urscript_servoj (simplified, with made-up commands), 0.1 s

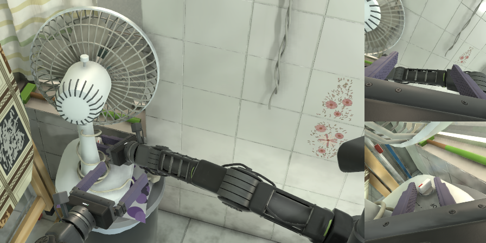R joints -38 86 -48 58 164 17 58, 843 73 474, 88 28 -39, 23 -96 -18, 38. L joints 97 4 70 114 66 79 73, 486 192 788, 41 -91 -7, -88 -41 25, 110. Torso joints 137. Camera -283 593 1928, 54 -40 -74, -58 -81 2
right: servoj([-0.6694, 1.5083, -0.8432, 1.0205, 2.8571, 0.2987, 1.0161])
right: rq_move(168)
left: servoj([1.6852, 0.0767, 1.2254, 1.9892, 1.1493, 1.3826, 1.2660])
left: rq_move(0)
set_torso([0.137])

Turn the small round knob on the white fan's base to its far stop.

right: servoj([-0.6630, 1.5019, -0.8322, 1.0220, 2.8381, 0.3042, 1.0163])
